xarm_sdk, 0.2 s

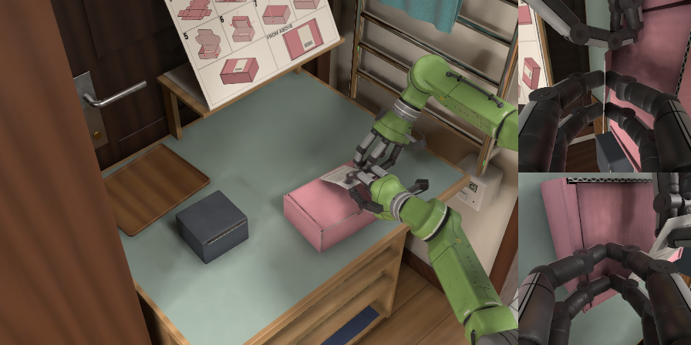R 619 -88 83, 10 58 -81, 11 80 58, 0, tips 18 -4 145, 18 6 147, -18 9 148, -18 -1 143. L 590 -18 119, 91 -19 -36, -35 7 -93, 0, tips 19 5 146, 18 -6 146, -18 -7 146, -18 5 146. Base. Camera -29 774 1140, 54 -45 -71, -67 -74 -4
right.set_servo_cartesian([619.2, -87.9, 82.9, 144.2, 0.8, 171.4])
right.set_gripper_position(0)
right.move_thumb(18.1, -4.2, 144.5)
right.move_index(18.4, 6.4, 147.3)
right.move_middle(-18.4, 8.6, 147.8)
right.move_ring(-18.4, -1.0, 143.1)
left.set_servo_cartesian([589.5, -17.9, 118.5, -110.9, 0.0, -101.7])
left.set_gripper_position(0)
left.move_thumb(18.7, 5.5, 145.8)
left.move_index(18.4, -6.2, 145.7)
left.move_middle(-18.4, -6.6, 145.9)
left.move_ring(-18.4, 5.1, 145.8)
base.move(0.0, 0.0, 0.0)

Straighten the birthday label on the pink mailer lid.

right.set_servo_cartesian([618.0, -84.5, 75.5, 143.8, 0.0, 171.8])
right.move_thumb(18.1, 1.4, 142.2)
right.move_index(18.4, -8.8, 140.1)
right.move_middle(-18.4, -9.5, 139.5)
right.move_ring(-18.4, 4.9, 140.6)
left.set_servo_cartesian([585.5, -16.4, 107.2, -119.9, 0.3, -101.7])
left.move_thumb(18.7, -2.3, 142.0)
left.move_index(18.4, 6.1, 140.2)
left.move_middle(-18.4, 5.4, 140.0)
left.move_ring(-18.4, -6.9, 140.3)
